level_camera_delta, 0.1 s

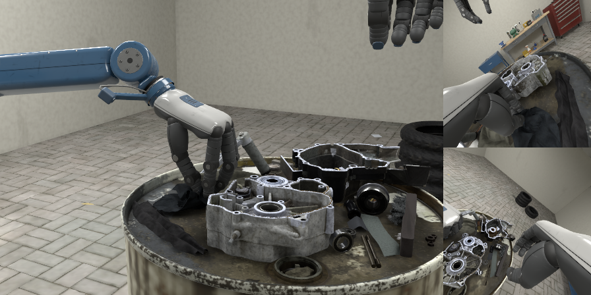R 218 33 697, 0 100 0, 46 0 89, 42, tips 21 35 177, 30 99 178, 6 98 178, -18 99 173, -39 103 155. L -24 329 891, 16 98 -8, -90 17 40, 0, tips 19 -49 176, 30 -69 177, 6 -68 177, -18 -70 173, -39 -73 155. Camera 366, 0 27 96, 100 0 0

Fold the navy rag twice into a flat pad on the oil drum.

R500500500500500500499t500500500i500500499r500500500l500500500 L495489509495500490500t504488497i499508497m501502498r500499500
